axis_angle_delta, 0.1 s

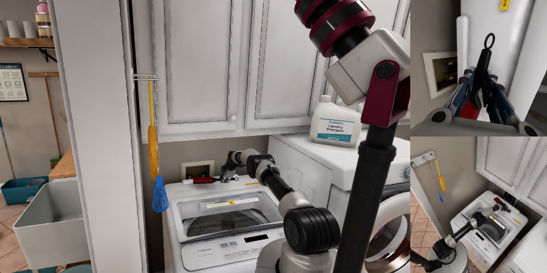R 365 -747 1080, 28 -52 -81, -23 79 -58, 24. Camera 217 625 1802, 19 -93 -30, -98 -20 1

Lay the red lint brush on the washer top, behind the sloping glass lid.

position: 0.1 0.0 -1.0; rotation: 0.51 -0.81 0.30 0.1; gripper: 0.0
